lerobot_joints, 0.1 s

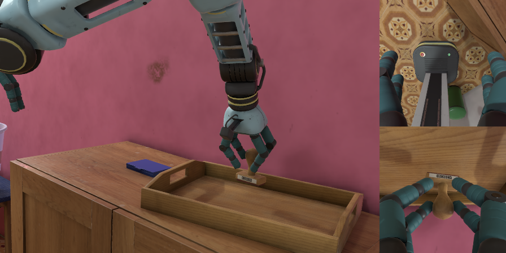R joints 38 127 -72 106 106 -37 -73, 295 -648 111, 32 -22 -92, 57 82 0, 23, tips 19 -19 131, 19 19 131, -19 21 132, -19 -21 131. L joints 88 5 -78 89 -92 102 -6, 406 -62 186, 0 0 -100, 0 -100 0, 112, tips 19 66 131, 19 -66 131, -19 -66 131, -19 66 131. Torso joints 578. Camera -583 -466 346, 98 -6 -19, -5 -100 6
{"right_j1.pos": 38.3, "right_j2.pos": 126.8, "right_j3.pos": -71.9, "right_j4.pos": 105.8, "right_j5.pos": 106.0, "right_j6.pos": -36.9, "right_j7.pos": -73.1, "right_grip.pos": 20, "right_thumb_x.pos": 18.6, "right_thumb_y.pos": -19.5, "right_thumb_z.pos": 131.0, "right_index_x.pos": 18.6, "right_index_y.pos": 19.4, "right_index_z.pos": 131.2, "right_middle_x.pos": -18.6, "right_middle_y.pos": 21.0, "right_middle_z.pos": 131.6, "right_ring_x.pos": -18.6, "right_ring_y.pos": -20.6, "right_ring_z.pos": 131.1, "left_j1.pos": 88.5, "left_j2.pos": 5.0, "left_j3.pos": -77.9, "left_j4.pos": 89.2, "left_j5.pos": -91.7, "left_j6.pos": 101.9, "left_j7.pos": -6.0, "left_grip.pos": 100, "left_thumb_x.pos": 18.6, "left_thumb_y.pos": 66.1, "left_thumb_z.pos": 131.0, "left_index_x.pos": 18.6, "left_index_y.pos": -66.1, "left_index_z.pos": 131.0, "left_middle_x.pos": -18.6, "left_middle_y.pos": -66.1, "left_middle_z.pos": 131.0, "left_ring_x.pos": -18.6, "left_ring_y.pos": 66.1, "left_ring_z.pos": 131.0, "t1.pos": 578.1}

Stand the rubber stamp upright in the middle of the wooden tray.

{"right_j1.pos": 39.2, "right_j2.pos": 126.0, "right_j3.pos": -78.3, "right_j4.pos": 104.8, "right_j5.pos": 106.0, "right_j6.pos": -32.4, "right_j7.pos": -75.8, "right_grip.pos": 20, "right_thumb_x.pos": 18.6, "right_thumb_y.pos": -19.5, "right_thumb_z.pos": 131.3, "right_index_x.pos": 18.6, "right_index_y.pos": 19.5, "right_index_z.pos": 131.6, "right_middle_x.pos": -18.6, "right_middle_y.pos": 9.4, "right_middle_z.pos": 127.6, "right_ring_x.pos": -18.6, "right_ring_y.pos": -10.1, "right_ring_z.pos": 128.0, "left_j1.pos": 88.5, "left_j2.pos": 5.0, "left_j3.pos": -77.9, "left_j4.pos": 89.2, "left_j5.pos": -91.7, "left_j6.pos": 101.9, "left_j7.pos": -6.1, "left_grip.pos": 100, "left_thumb_x.pos": 18.6, "left_thumb_y.pos": 66.1, "left_thumb_z.pos": 131.0, "left_index_x.pos": 18.6, "left_index_y.pos": -66.1, "left_index_z.pos": 131.0, "left_middle_x.pos": -18.6, "left_middle_y.pos": -66.1, "left_middle_z.pos": 131.0, "left_ring_x.pos": -18.6, "left_ring_y.pos": 66.1, "left_ring_z.pos": 131.0, "t1.pos": 578.1}
